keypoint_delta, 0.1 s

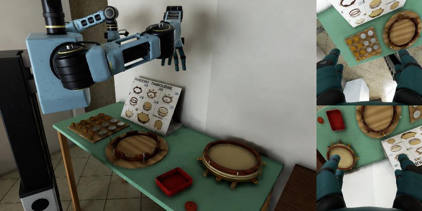R 69 204 987, 0 100 0, -46 0 89, 112, tips 19 -66 131, 19 66 131, -19 66 131, -19 -66 131. L -250 193 1227, 0 100 0, 45 0 -89, 112, tips 19 66 131, 19 -66 131, -19 -66 131, -19 66 131. Base. Camera 651, 0 38 92, 100 0 0

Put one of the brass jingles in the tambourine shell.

R500500500501500500501500500 L506511500488503499515497511 B500500500
